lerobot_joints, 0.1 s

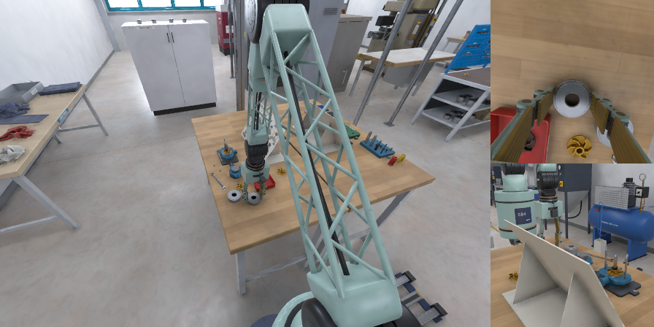R joints 7 50 122 -1 8 -7, 657 -82 31, 0 0 -100, 0 100 0, 74. Torso joints 281. Camera 59 182 858, 70 -25 -66, -34 -94 0
{"j1.pos": 7.4, "j2.pos": 50.3, "j3.pos": 122.3, "j4.pos": -0.8, "j5.pos": 7.7, "j6.pos": -6.7, "grip.pos": 42, "t1.pos": 280.8}

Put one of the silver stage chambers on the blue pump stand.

{"j1.pos": 7.4, "j2.pos": 49.1, "j3.pos": 122.6, "j4.pos": -0.3, "j5.pos": 8.4, "j6.pos": -7.3, "grip.pos": 36, "t1.pos": 280.9}
